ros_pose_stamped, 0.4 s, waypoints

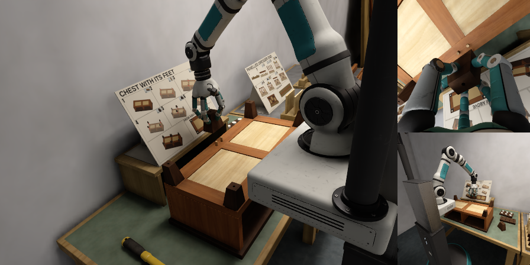R 524 -94 1008, -13 0 -99, 99 8 -13, 33, tips 0 -26 147, 36 -12 146, 13 20 145, -12 20 146, -33 -11 146. Base. Camera -134 651 1457, 62 -63 -46, -75 -66 -11
pose: {position: {x: 0.5237, y: -0.0941, z: 1.0082}, orientation: {x: -0.677, y: -0.734, z: 0.045, w: 0.045}}
gripper: {position: 0.0327}
thumb: {thumb_x: 0.0000, thumb_y: -0.0257, thumb_z: 0.1465}
index: {index_x: 0.0364, index_y: -0.0118, index_z: 0.1458}
middle: {middle_x: 0.0128, middle_y: 0.0200, middle_z: 0.1449}
ring: {ring_x: -0.0122, ring_y: 0.0201, ring_z: 0.1456}
little: {little_x: -0.0334, little_y: -0.0108, little_z: 0.1459}
base: {forward: 0.0000, left: 0.0000, turn_left: 0.000}

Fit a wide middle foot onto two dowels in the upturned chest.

pose: {position: {x: 0.5238, y: -0.0938, z: 0.9974}, orientation: {x: -0.676, y: -0.734, z: 0.045, w: 0.043}}
gripper: {position: 0.0179}
thumb: {thumb_x: 0.0000, thumb_y: -0.0026, thumb_z: 0.1335}
index: {index_x: 0.0054, index_y: -0.0045, index_z: 0.1308}
middle: {middle_x: 0.0156, middle_y: -0.0019, middle_z: 0.1350}
ring: {ring_x: -0.0127, ring_y: -0.0063, ring_z: 0.1331}
little: {little_x: -0.0029, little_y: -0.0031, little_z: 0.1299}
